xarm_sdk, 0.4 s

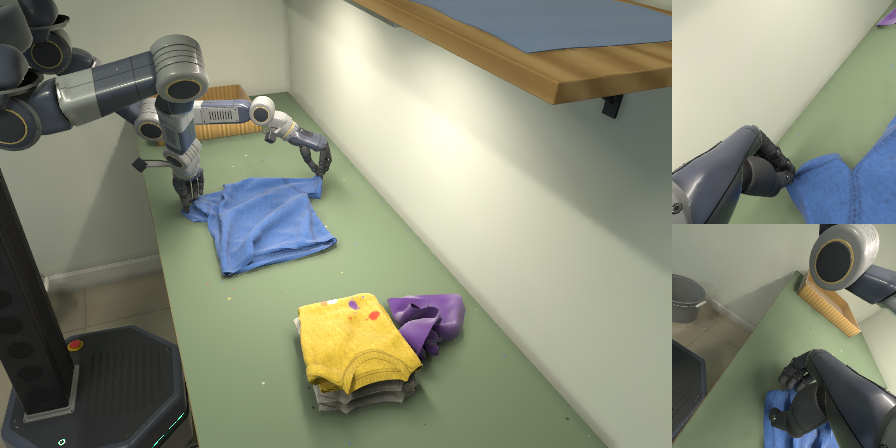R 342 51 806, 0 0 -100, 0 100 0, 36, tips 15 21 124, 21 72 125, 4 73 125, -13 73 121, -28 75 110. L 724 88 828, 23 -7 -97, -92 32 -24, 0, tips 14 -40 125, 22 -46 124, 4 -50 127, -12 -47 122, -27 -49 109. Base. Camera 370 -1225 1563, 24 79 -56, 96 -28 1
right.set_servo_cartesian([342.2, 51.2, 805.5, -179.7, 0.0, 179.8])
right.set_gripper_position(317)
right.move_thumb(14.9, 21.4, 124.3)
right.move_index(21.0, 71.8, 125.3)
right.move_middle(3.9, 72.6, 125.2)
right.move_ring(-12.8, 73.4, 121.1)
right.move_little(-27.8, 74.6, 109.5)
left.set_servo_cartesian([724.4, 88.3, 828.3, -165.9, 0.5, -109.1])
left.set_gripper_position(0)
left.move_thumb(13.8, -39.8, 124.8)
left.move_index(21.6, -46.4, 124.3)
left.move_middle(4.1, -50.3, 127.4)
left.move_ring(-12.5, -46.8, 121.6)
left.move_little(-27.4, -49.2, 109.2)
base.move(0.0, 0.0, 0.0)

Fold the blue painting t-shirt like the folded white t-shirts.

right.set_servo_cartesian([342.7, 52.3, 794.1, -180.2, 0.1, 180.6])
right.set_gripper_position(318)
right.move_thumb(15.1, 21.7, 124.4)
right.move_index(21.1, 72.3, 125.3)
right.move_middle(3.9, 73.0, 125.2)
right.move_ring(-12.8, 73.3, 121.1)
right.move_little(-27.7, 74.5, 109.5)
left.move_thumb(16.8, -57.5, 117.9)
left.move_index(20.2, -39.6, 121.1)
left.move_middle(4.7, -41.9, 123.2)
left.move_ring(-12.4, -47.5, 121.6)
left.move_little(-28.0, -49.7, 109.5)
base.move(0.0, 0.1, 0.0)
